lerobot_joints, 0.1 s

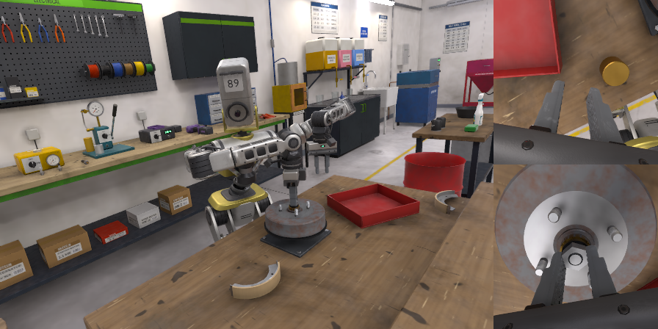R joints 100 14 -85 89 -80 97 26, 427 -2 143, 0 1 -100, -77 64 0, 25. L joints 141 60 -119 131 119 -88 38, 304 220 171, 1 -1 -100, -44 -90 0, 27. Torso joints 305. Base. Camera 1226 -519 567, -88 39 -28, 43 90 -10
{"right_j1.pos": 100.2, "right_j2.pos": 14.1, "right_j3.pos": -85.3, "right_j4.pos": 89.2, "right_j5.pos": -80.2, "right_j6.pos": 96.9, "right_j7.pos": 25.8, "right_grip.pos": 23, "left_j1.pos": 140.9, "left_j2.pos": 60.2, "left_j3.pos": -118.6, "left_j4.pos": 130.8, "left_j5.pos": 118.6, "left_j6.pos": -87.7, "left_j7.pos": 38.1, "left_grip.pos": 25, "t1.pos": 305.0, "forward.pos": 0.0, "left.pos": 0.0, "turn_left.pos": 0.0}

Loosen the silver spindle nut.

{"right_j1.pos": 99.1, "right_j2.pos": 14.1, "right_j3.pos": -83.9, "right_j4.pos": 89.2, "right_j5.pos": -81.1, "right_j6.pos": 98.4, "right_j7.pos": -1.5, "right_grip.pos": 0, "left_j1.pos": 140.9, "left_j2.pos": 60.1, "left_j3.pos": -118.6, "left_j4.pos": 130.9, "left_j5.pos": 118.6, "left_j6.pos": -87.6, "left_j7.pos": 38.2, "left_grip.pos": 25, "t1.pos": 305.0, "forward.pos": -0.2, "left.pos": 0.0, "turn_left.pos": 0.0}
